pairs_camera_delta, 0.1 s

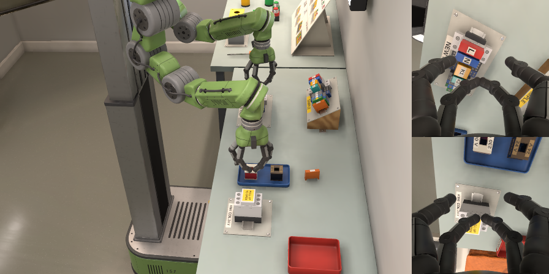R 138 82 1499, 6 78 62, 100 -7 0, 69, tips 18 -43 147, 18 42 146, -18 8 147, -18 -8 147. L 218 -219 1936, 7 79 61, 96 -22 17, 71, tips 19 43 146, 18 -43 146, -18 -5 146, -18 4 145. Base. Camera 1142, -7 -79 -62

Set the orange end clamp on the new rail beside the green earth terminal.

R: position x=+64 y=-9 z=+16 rotation rx=+0.1 ry=+0.3 rz=-0.5 grip=+1 thumb thumb_x=+0 thumb_y=+0 thumb_z=+0 index index_x=+0 index_y=+0 index_z=+0 middle middle_x=+0 middle_y=+1 middle_z=+1 ring ring_x=+0 ring_y=-1 ring_z=+1 | L: position x=+21 y=-40 z=+50 rotation rx=-0.2 ry=-9.9 rz=-7.7 grip=-1 thumb thumb_x=+0 thumb_y=+0 thumb_z=+0 index index_x=+0 index_y=+0 index_z=+0 middle middle_x=+0 middle_y=+40 middle_z=-31 ring ring_x=+0 ring_y=-39 ring_z=-30 | base forward=+0 left=+0 turn_left=+0.0
